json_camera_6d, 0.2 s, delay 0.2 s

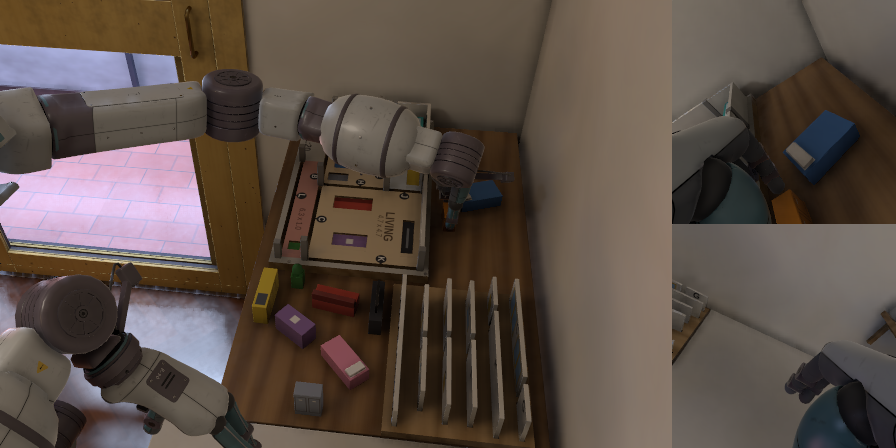R -166 271 859, 0 72 69, 93 26 -27, 119, tips 21 -14 152, 30 130 154, 6 130 155. L 244 -35 1490, -1 72 69, -4 69 -72, 39, tips 21 -17 153, 21 -98 155, 9 -54 92. Base. Camera 1042, 0 -72 -70
{"right": {"position": [-0.166, 0.271, 0.859], "rotation": [0.375, -0.640, 0.671, 0.927, 0.258, -0.272], "gripper": 0.119, "thumb": [0.021, -0.014, 0.152], "index": [0.030, 0.130, 0.154], "middle": [0.006, 0.130, 0.155]}, "left": {"position": [0.244, -0.035, 1.490], "rotation": [0.999, 0.031, -0.023, -0.038, 0.691, -0.722], "gripper": 0.039, "thumb": [0.021, -0.017, 0.153], "index": [0.021, -0.098, 0.155], "middle": [0.009, -0.054, 0.092]}, "base": [0.000, 0.000, 0.000]}

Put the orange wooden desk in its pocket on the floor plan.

{"right": {"position": [-0.166, 0.272, 0.859], "rotation": [0.375, -0.640, 0.671, 0.927, 0.258, -0.272], "gripper": 0.119, "thumb": [0.021, -0.014, 0.152], "index": [0.030, 0.130, 0.154], "middle": [0.006, 0.130, 0.155]}, "left": {"position": [0.244, -0.028, 1.496], "rotation": [0.999, 0.030, -0.025, -0.038, 0.691, -0.722], "gripper": 0.027, "thumb": [0.021, -0.023, 0.153], "index": [0.022, -0.089, 0.155], "middle": [0.009, -0.054, 0.093]}, "base": [0.000, 0.000, 0.000]}
